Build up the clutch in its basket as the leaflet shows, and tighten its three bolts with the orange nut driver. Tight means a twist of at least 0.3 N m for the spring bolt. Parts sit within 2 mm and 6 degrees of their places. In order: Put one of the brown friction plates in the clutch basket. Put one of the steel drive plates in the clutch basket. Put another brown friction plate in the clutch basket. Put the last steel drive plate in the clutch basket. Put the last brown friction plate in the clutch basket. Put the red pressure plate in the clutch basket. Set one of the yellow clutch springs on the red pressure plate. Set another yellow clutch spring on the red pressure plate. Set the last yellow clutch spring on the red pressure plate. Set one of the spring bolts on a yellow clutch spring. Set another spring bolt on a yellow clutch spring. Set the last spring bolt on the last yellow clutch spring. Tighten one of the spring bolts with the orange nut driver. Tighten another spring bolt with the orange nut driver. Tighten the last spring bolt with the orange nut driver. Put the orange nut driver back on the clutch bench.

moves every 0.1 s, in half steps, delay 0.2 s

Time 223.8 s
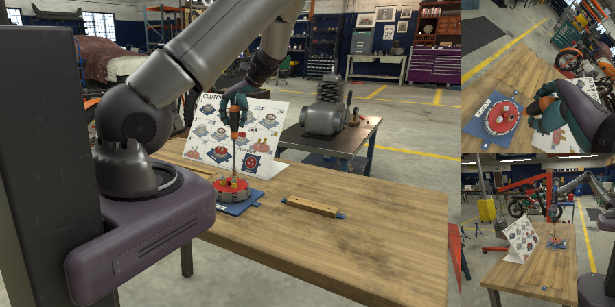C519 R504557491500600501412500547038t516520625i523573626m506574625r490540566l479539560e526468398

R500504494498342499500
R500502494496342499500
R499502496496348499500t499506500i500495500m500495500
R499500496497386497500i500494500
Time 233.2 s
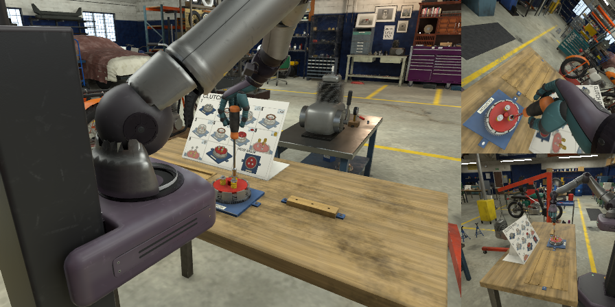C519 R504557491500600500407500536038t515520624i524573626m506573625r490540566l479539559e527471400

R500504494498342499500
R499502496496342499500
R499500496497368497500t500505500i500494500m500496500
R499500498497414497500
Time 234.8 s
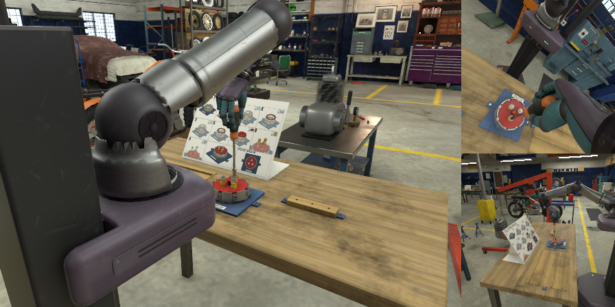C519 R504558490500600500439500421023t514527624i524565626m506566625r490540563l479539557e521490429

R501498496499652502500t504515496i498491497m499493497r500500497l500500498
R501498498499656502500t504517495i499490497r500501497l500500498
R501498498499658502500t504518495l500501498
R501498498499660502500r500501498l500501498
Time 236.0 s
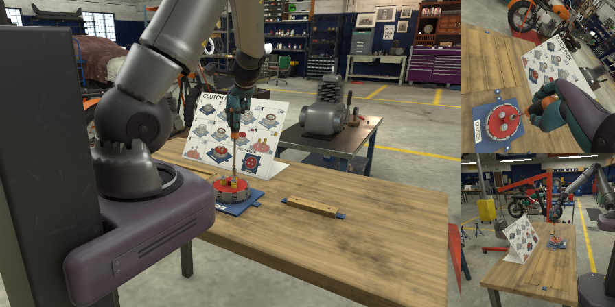C519 R504558491500600498486501599022t514527624i525564625m506565625r490542557l478541551e506452396

R501498496501564498500
R501500496501560498500e383488534
R501498496501558498500
R501498496501560498500e383502534
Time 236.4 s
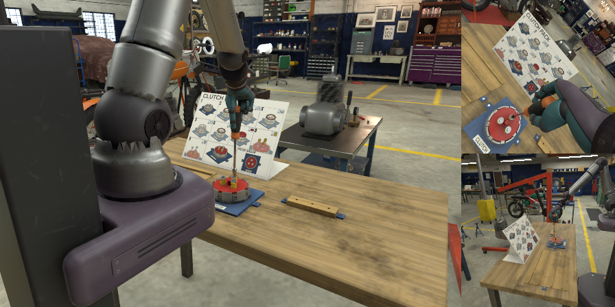C519 R504558491499600499526501597022t514527624i525564625m506565625r489542556l478542551e485446401

R501498496501562498500
R501498496501564498500e394514533
R501498496501564498500
R503498497501578498500t505517496i497490497r500501500e406528537
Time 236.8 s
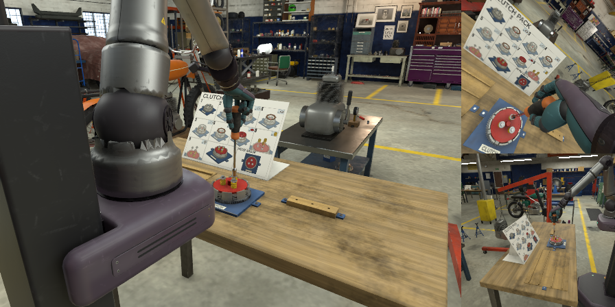C519 R504558491499600499556501583022t514527624i525564625m506565625r489542556l478542551e468445406

R503498497499604498500
R503498497499630498500
R501498498499646496500
R499498498499654496500
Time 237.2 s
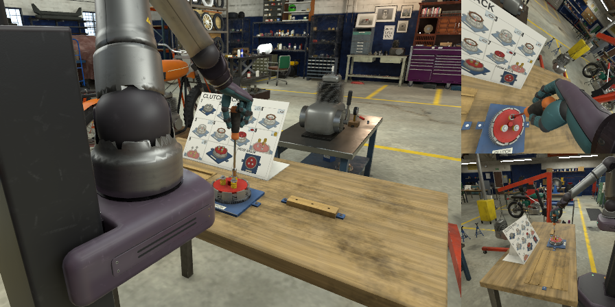C519 R505558490498600500587502549023t516526624i523564625m506564625r490543556l478542551e453449412

R497498497499656498500
R495500496498658499500
R495500494498658499500
R493500494496656501500t502517495i499489497m500494498
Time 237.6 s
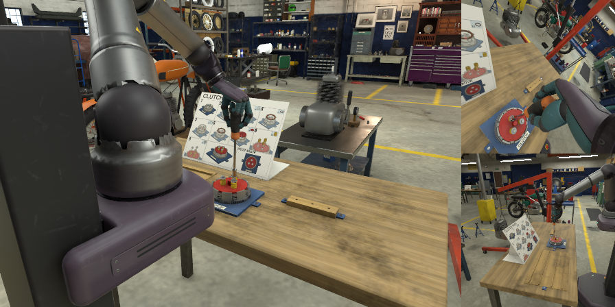C519 R505558491499600501595501469023t516526624i523564625m506564625r490543556l478542551e440461426

R493500494496656501500
R495500496498656501500
R497500497498656501500
R497498497497634503500
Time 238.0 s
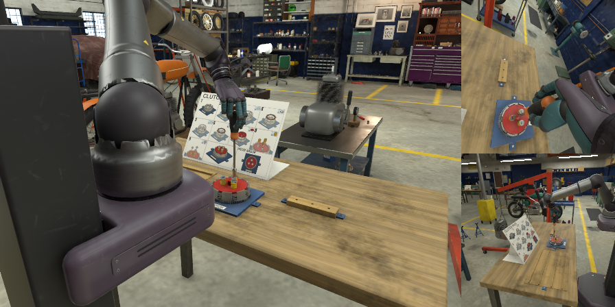C519 R505558490500600501538501408023t515526624i524564626m506564625r490543556l478542551e446476442

R499498496497590503500
hold
hold
hold
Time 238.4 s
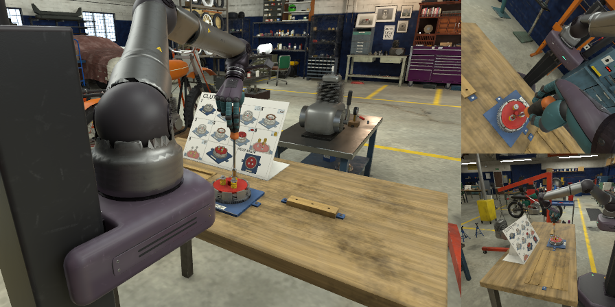C519 R504558490500600500473500404023t515526624i524564626m506564625r490543556l478542551e458484449

hold
hold
Rt502510498i499494498m500497499
Rt500501500i500499500m500499500
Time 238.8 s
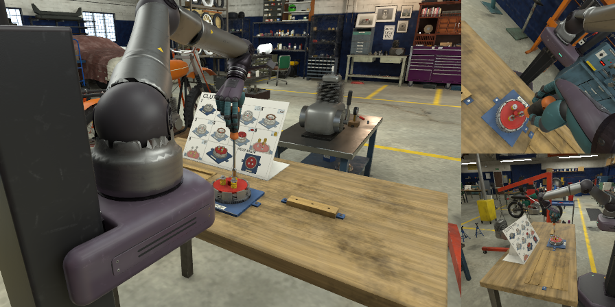C519 R504558490500600500468500405023t515526624i524564626m506564625r490543556l478542551e460484449

Rt500498500i500502500m500502500
Rt500496500i500504500m500504500
Rt500494500i500509500m500508500r500499502l500499501
Rr500498503
Rt500498500i499505500m500504500r501497504l501498505
Ri499501500r500499506l501499504
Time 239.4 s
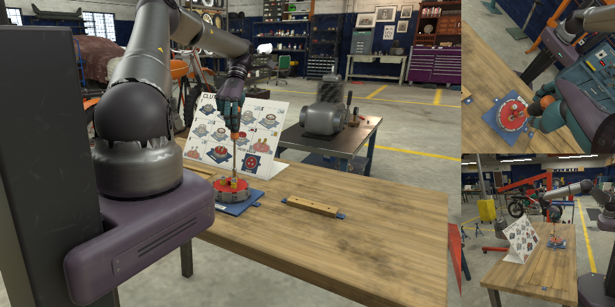C519 R504558490500600500468500405035t515521625i524571626m506571625r490542557l478541552e460484449

R499498496500480500500
R501498496500434500500r500500504l500500502
R499498498502390501500t500501500
R499498498502362501500r500500502l500500502
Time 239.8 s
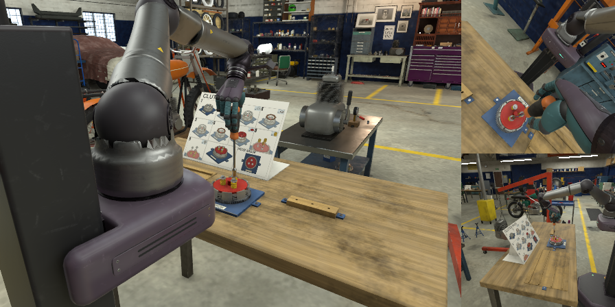C519 R504558490500600500473500404038t515520624i523573626m506573625r490541563l478540556e460484449

R499496498501350498500
R501496498499344498500r500500501l500500502
R501496498499342498500
R501496498499340498500l501500501
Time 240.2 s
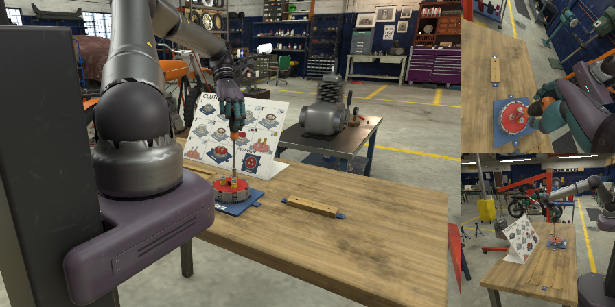C519 R504558490499600501543501410038t515521624i523573626m506573625r490541566l478540558e449478444

R501498498501340498500
R499498498501340498500
R496500499501342498500
R494500498501342498500
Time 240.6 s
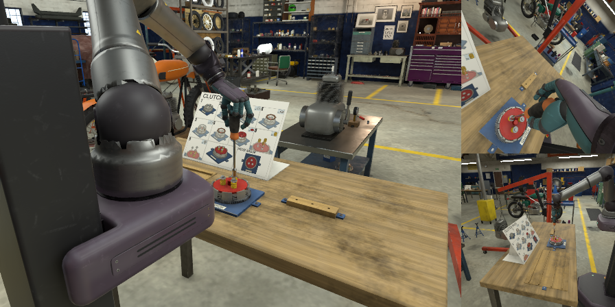C519 R505558491499600500597501474038t515521624i523573626m506573625r490540566l479540559e440464429

R494500498502354499500
R495498496502380499500
R497496497504406499500
R496494499502424499500e595474461
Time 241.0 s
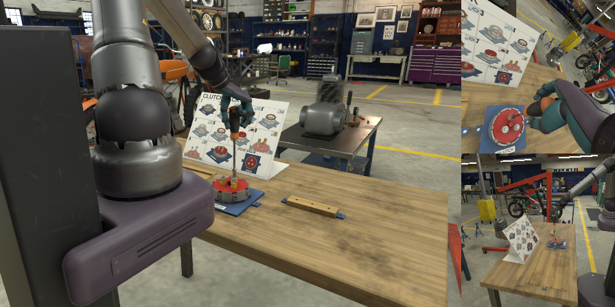C519 R505559491499600499584501554038t515521624i523573626m506573625r490540566l479540559e449451415

R499494498502432501500
R501494498502436501500e604488464
R501494496502440501500
R501494498502442501500
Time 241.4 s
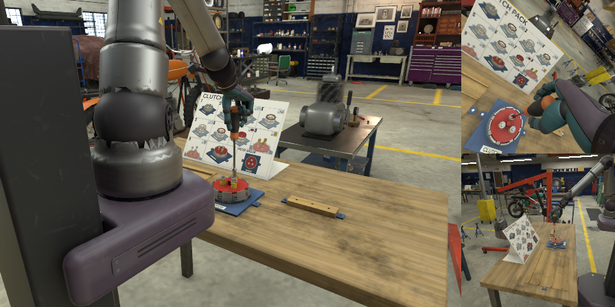C519 R504559491500600499554501584038t515521624i523573626m506573625r490540566l479540559e465446408

R501496498502442501500e615508463
R501496498502442501500
R501494498504440501500e615520465
R501496498502426501500e627534465
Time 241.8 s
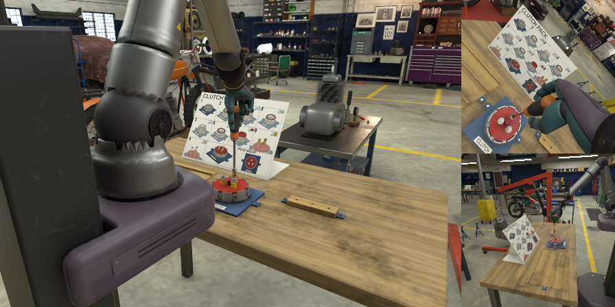C519 R504559491500600499524501597038t515521624i523573626m506573625r490540566l479540559e482446402

R501496498502410501500
R501494498504392501500
R501492498503374503500
R501492496503358503500e640610512
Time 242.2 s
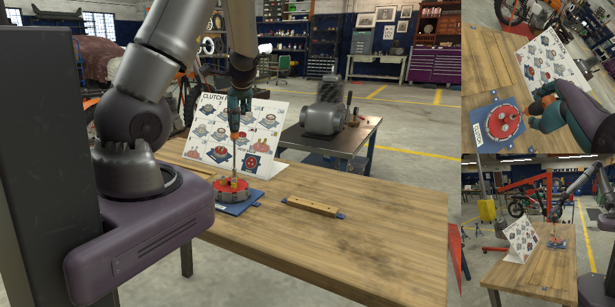C519 R504559491500600498483502599038t515521624i523573626m506573625r490540566l479540559e501450397

R503494497503350503500
R503498497501344502500
R502502494502344501500
R502504494500342500500
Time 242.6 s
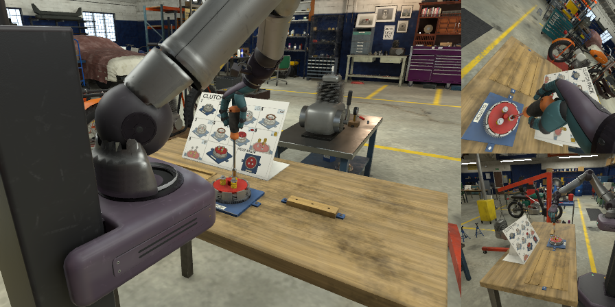C519 R504557491500600500420500560038t515521624i523573626m506573625r490540566l479540559e524465396

R502504494498342499500
R500502494498342499500
R500502494496342499500
R499502496496358499500t500505500i500494500m500495500
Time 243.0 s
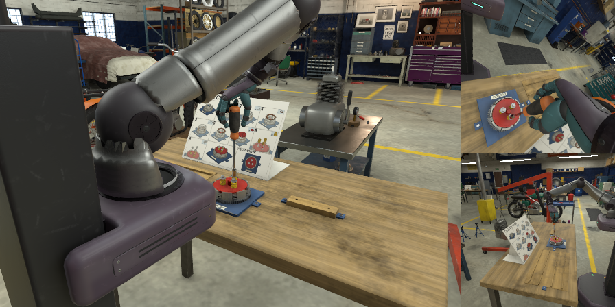C519 R504558491500600502402500478038t515521624i523573626m506573625r490540566l479540559e530482412

R499500498497400497500
R499500498497444497500t500505500i500493500m500495500
Rt500505500i500493500m500495500
Ri500493500m500495500
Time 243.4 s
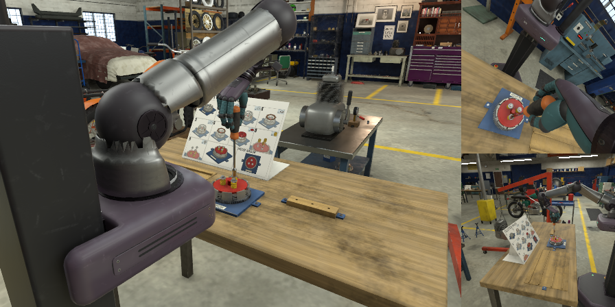C519 R504558491499600501439500420029t515525624i523568626m506569625r490540566l479540559e523490427

Rt500499500i500499499m500495500
Rm500495500
Rt501507498i500494498m500499499
Rt501515496i499490498m500497498r500500498l500500498
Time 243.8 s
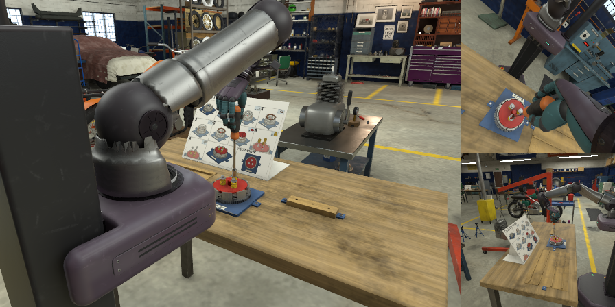C519 R504558490500600500445500417025t514524625i524565626m506564626r490540566l479540559e521490429

Rt501517496r500500497
R501498496500514500500m500495498r500500497l501500497
R501498496500558500500t502515497i498491498r500500497
R501498498500602500500t503514497r500500497l501500498
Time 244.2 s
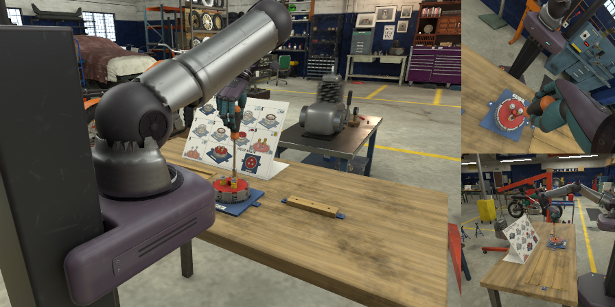C519 R504558490500600500444500417023t514526624i524564626m507564625r490540564l479540558e521490429

R501498496500634500500i499490497r500500497l500500498
R501498498500650500500t504517496m499494498r500500497l500500498
R499498498499656502500t504519495i498489496m499493497l500500498e540436380
R501498498501658502500t504520495r500501497l500501498
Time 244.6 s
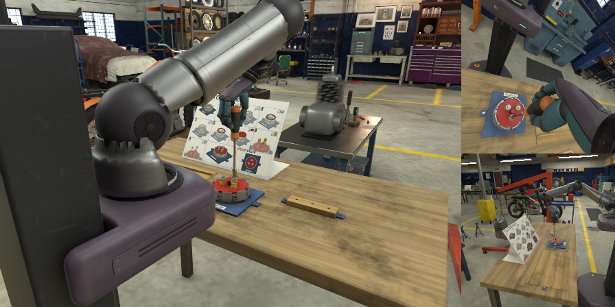C519 R504558491501600500410501456022t513526624i524563626m507564625r490540560l479540555e525487422

R501498498501660502500i498489497l500501498
R501498498501660502500
R501500498502660501500i498488497r499501499l500501499
R502500499502654501500
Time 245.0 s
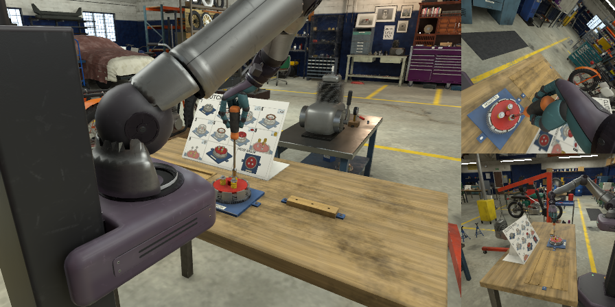C519 R504558491501600499408501539022t514527625i524564626m506563625r491541557l479541552e529475404

R503500497502642501500
R504502495502630499500t505519495i498488496r500501499
R506500495502612499500
R503500497502592499500e354444530
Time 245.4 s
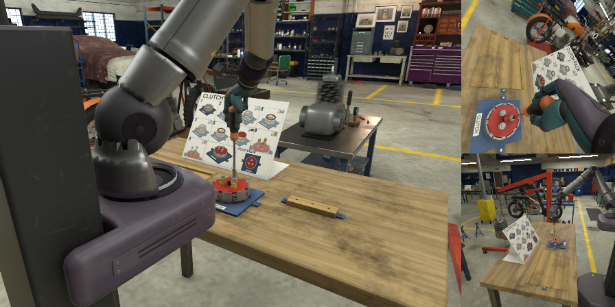C519 R504558491500600499465501594022t513527625i524563626m506563625r490542557l478541551e515458395

R503500497502576499500
R501500496502564499500e380476531
R501500496501560498500
R501500496501558498500e383492534
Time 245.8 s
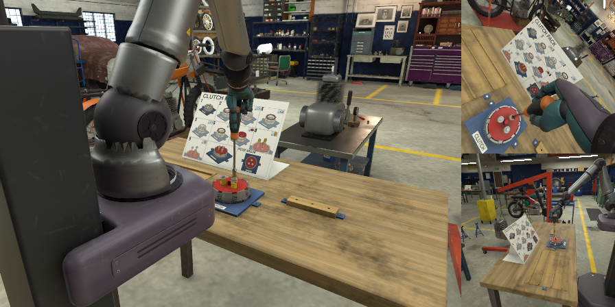C519 R504558491499600499515501599022t514526625i524563626m506563624r490542556l478542551e492447399

R501500496501558498500
R501500496501560498500
R501500496501562498500e390512534
R501498496501562498500
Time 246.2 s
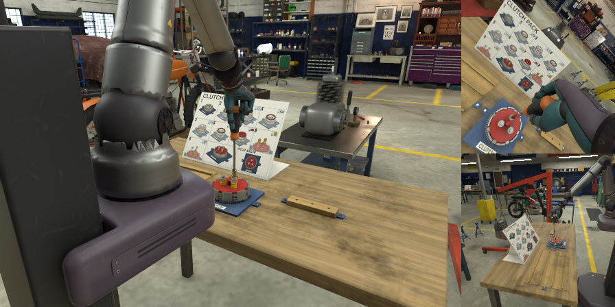C519 R504558491499600500545501589022t514526625i524563626m506563624r490542556l478542551e474445405

R501498496501566498500e412522530
R503500497499590498500
R502500499499618498500t505519495i497487496m500494499r500501499l500500499
R501498498499640498500
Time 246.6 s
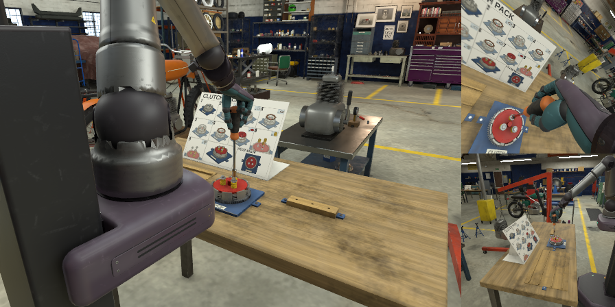C519 R504558491498600500573501568022t514526625i524563626m506563625r490542556l478542551e458447410

R499498498499652496500
R497500495499656498500
R495500494499656498500
R495500494498658499500t507519495m499493497
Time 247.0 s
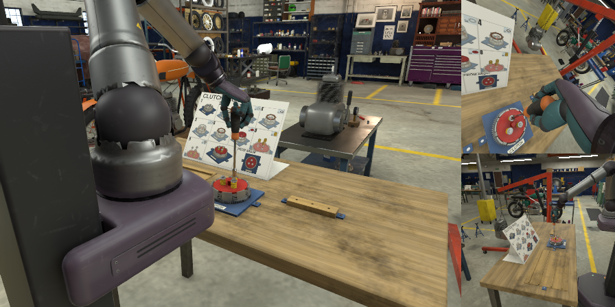C519 R505558491499600501600501500022t513526625i523563626m506564626r490543555l478542550e443456420

R495500496498658499500
R495500496498658501500
R495500496497658503500t510520495
R495500494497658503500
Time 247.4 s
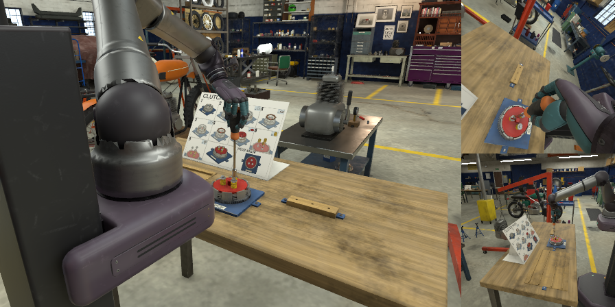C519 R505558491500600502566501425022t511526624i523563626m506564625r490543555l478542550e441471436

R495500494497652503500
R497500497497614503500
R497498497497568503500t513520494
hold
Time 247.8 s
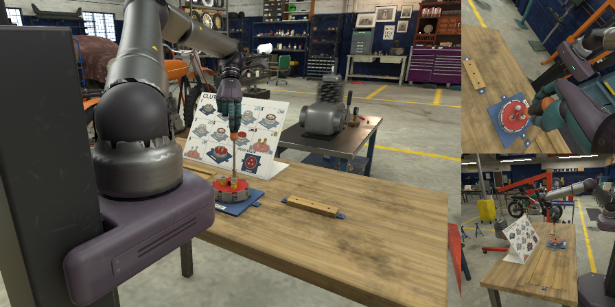C519 R504558490501600501488501401021t510526624i523561625m506565625r490543555l478542550e454483447

hold
hold
hold
Rt511516496i499492497m500493497
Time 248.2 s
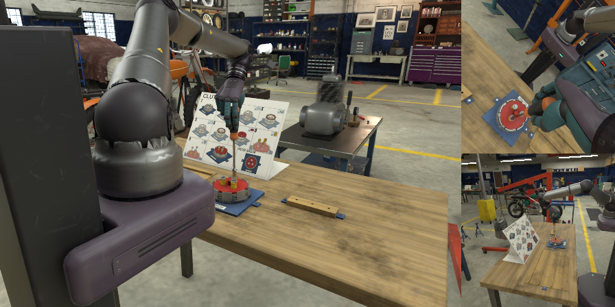C519 R504558490500600500469500405021t511526624i523561625m506565626r490543555l478542550e459485449

Rt504506499i499497499m500497499
Rt500499500i500501500m500501500
Rt500497500i499503500m499503500
Rt500496500i500505500m499505500
Rt503493500i500512500m500509500r500499502l500499501
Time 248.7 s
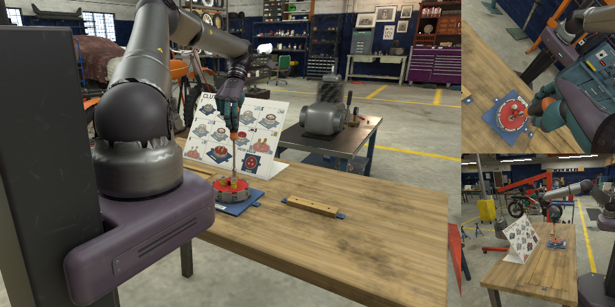C519 R504558490500600500468500405025t510524624i524562626m507566626r490543555l478542550e460485449

Rt504496500i500510500m500506500r500498506l501498505
Rt504499500i500506500m500502500r500498504l500499504
R501498496500496500500i500501500r500498506l501499506
R501494496502458501500r500499505
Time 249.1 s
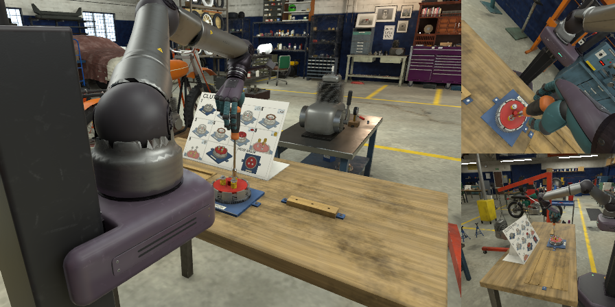C519 R504558490500600500468500405040t513519624i524573625m506574626r490541559l478540554e460485449

R501488496502412499500l501499504
R499482498502374499500r500500502l500500502
R499478498501356498500r500500502
R501476496499348498500t500501500r500500501
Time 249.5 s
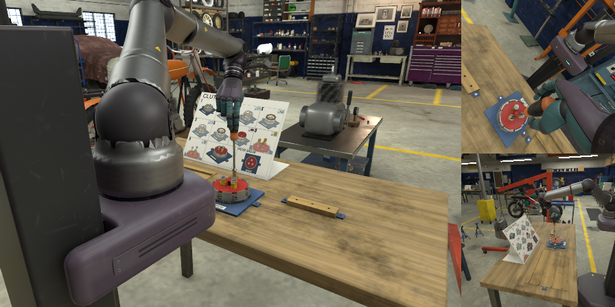C519 R504558490500600501494501400038t515520624i524573626m506573626r490540565l479539559e457483448

R503476497499344498500
R503474497499344498500
R501476498499342498500
R499482498499342498500
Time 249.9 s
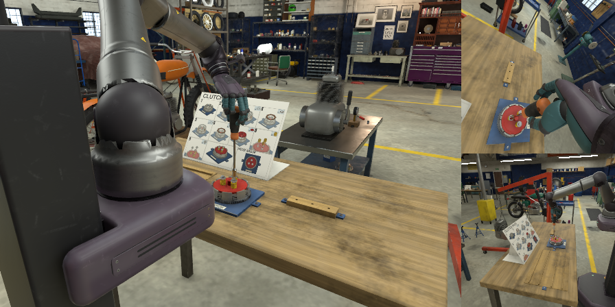C519 R504554490499600501569501427037t515521624i524573626m506573626r490540566l479539559e444473438

R496490499501342498500
R496496499501342498500
R496498499502346499500
R495498496502366499500
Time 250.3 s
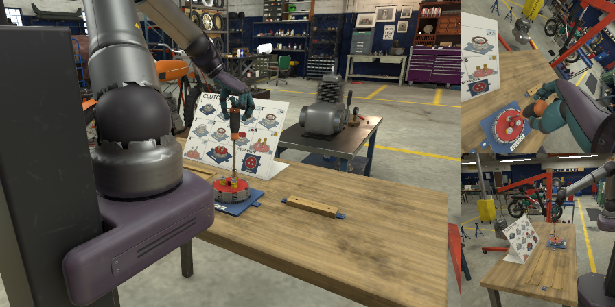C519 R505552491499600500600501504037t515521624i524573626m506573626r490540566l479539559e442457421

R495496496504388499500
R497496497504408499500
R499494498504418499500e600478459
R501494498502426499500
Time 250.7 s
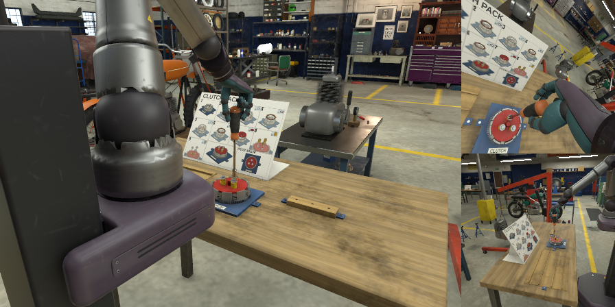C519 R504552491499600499572502569037t515521624i524573626m506573626r490540566l479539559e455446407

R502494499502430499500e600492465
R502494499502434499500
R502494499502434501500e601504469
R501494498504434501500
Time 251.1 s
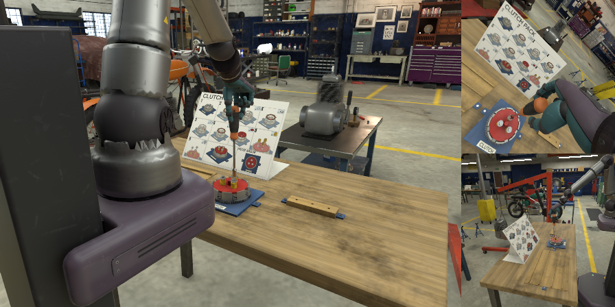C519 R504552491500600499539501592037t515521624i524573626m506573626r490540566l479539559e471444401

R499496498502426501500e605518475
R499496498504416501500
R501494498504408501500
R501494498504394501500
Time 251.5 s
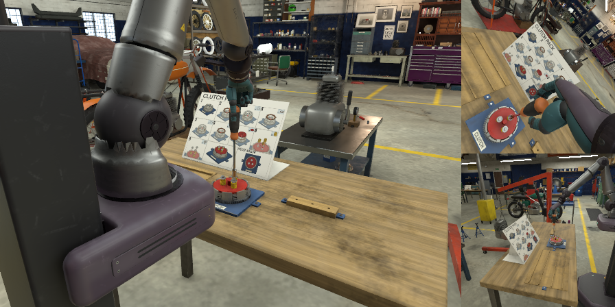C519 R504552491500600499502501600037t515521624i524573626m506573626r490540566l479539559e487445397

R501494496504374501500e623568515
R501494496502358501500
R501496496502350501500
R504500495501380502500
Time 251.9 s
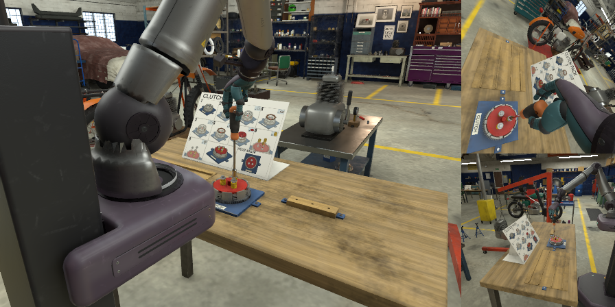C519 R503552491500600500446500584037t515521624i524573626m506573626r490540566l479539559e506452395

R504502495499424502500
hold
R500500494
hold
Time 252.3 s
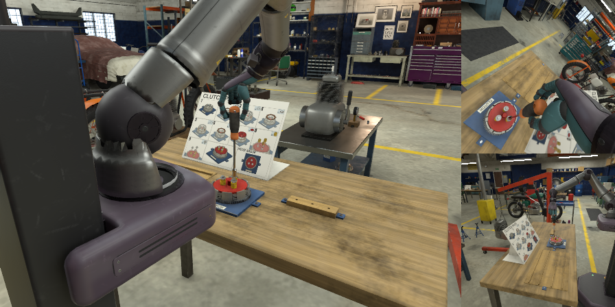C519 R504552491499600501407499538037t515521624i524573626m506573626r490540566l479539559e519464403

hold
hold
hold
hold
